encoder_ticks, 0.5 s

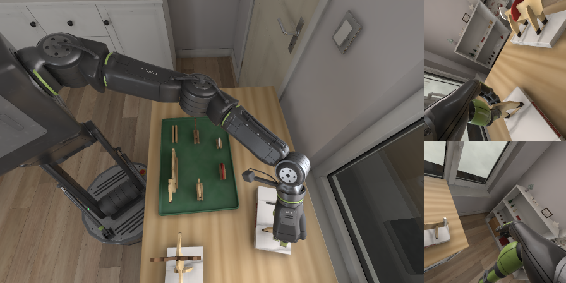R joints 88 28 -63 91 -124 95 -127, 577 -115 320, 0 0 -100, 100 0 0, 96, tips 15 -12 123, 21 106 124, 4 106 125, -13 107 122, -28 104 102. L joints 73 44 -71 41 105 -55 -73, 662 408 110, 23 16 -96, -61 80 -1, 2, tips 13 -38 124, 23 -55 125, 7 -55 125, -10 -43 56, -22 -42 51. Torso joints 452. Base. Camera 560 214 720, -35 33 -88, 65 76 3
3048,2370,1331,3083,639,3134,600,96,15,-12,123,21,106,124,4,106,125,-13,107,122,-28,104,102,2884,2548,1244,2512,3246,1420,1220,2,13,-38,124,23,-55,125,7,-55,125,-10,-43,56,-22,-42,51,452,0,0,2048

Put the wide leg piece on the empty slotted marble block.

3048,2371,1331,3085,639,3135,601,96,15,-12,123,21,106,124,4,106,125,-13,107,122,-28,104,102,2881,2550,1244,2518,3244,1419,1223,25,15,-26,125,23,-66,126,6,-67,125,-10,-42,59,-21,-40,54,452,0,0,2048
